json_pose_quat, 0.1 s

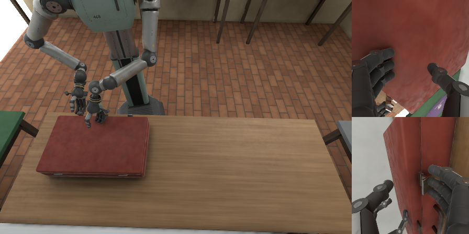R 374 -347 126, 89 -23 -38, -37 9 -92, 60, tips 0 -40 145, 23 39 147, 0 38 147, -23 39 147. L 511 -220 155, 41 -34 -84, 65 -54 54, 58, tips 0 40 145, 23 -36 146, 0 -36 146, -23 -36 146. Base. Camera 1129 145 1100, -50 12 -86, 22 98 1
{"right": {"position": [0.374, -0.347, 0.126], "rotation": [0.339, -0.509, 0.657, -0.441], "gripper": 0.060, "thumb": [0.000, -0.040, 0.145], "index": [0.023, 0.039, 0.147], "middle": [0.000, 0.038, 0.147], "ring": [-0.023, 0.039, 0.147]}, "left": {"position": [0.511, -0.220, 0.155], "rotation": [0.252, 0.869, 0.408, 0.119], "gripper": 0.058, "thumb": [0.000, 0.040, 0.145], "index": [0.023, -0.036, 0.146], "middle": [0.000, -0.036, 0.146], "ring": [-0.023, -0.036, 0.146]}, "base": [0.000, 0.000, 0.000]}

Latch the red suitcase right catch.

{"right": {"position": [0.383, -0.350, 0.133], "rotation": [0.341, -0.508, 0.656, -0.442], "gripper": 0.059, "thumb": [0.000, -0.039, 0.145], "index": [0.023, 0.038, 0.147], "ring": [-0.023, 0.037, 0.147]}, "left": {"position": [0.512, -0.220, 0.143], "rotation": [0.256, 0.868, 0.408, 0.120], "gripper": 0.066, "thumb": [0.000, 0.039, 0.145], "index": [0.023, -0.043, 0.148], "middle": [0.000, -0.043, 0.148], "ring": [-0.023, -0.044, 0.147]}}
